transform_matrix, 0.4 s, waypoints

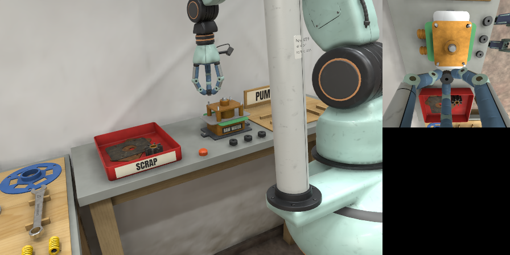R 432 94 151, -1 0 -100, -87 49 1, 19, tips 0 -17 147, 16 9 147, -15 9 146. Base. Camera -411 515 408, 86 -35 -38, -41 -91 -9
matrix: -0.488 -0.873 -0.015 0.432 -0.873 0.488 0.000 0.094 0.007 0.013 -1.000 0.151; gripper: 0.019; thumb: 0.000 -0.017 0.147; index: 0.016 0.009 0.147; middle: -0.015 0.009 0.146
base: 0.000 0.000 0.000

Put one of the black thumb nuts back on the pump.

matrix: -0.077 -0.997 -0.011 0.454 -0.997 0.077 0.000 0.087 0.001 0.011 -1.000 0.137; gripper: 0.004; thumb: 0.000 0.002 0.137; index: -0.008 -0.004 0.132; middle: 0.008 -0.005 0.131
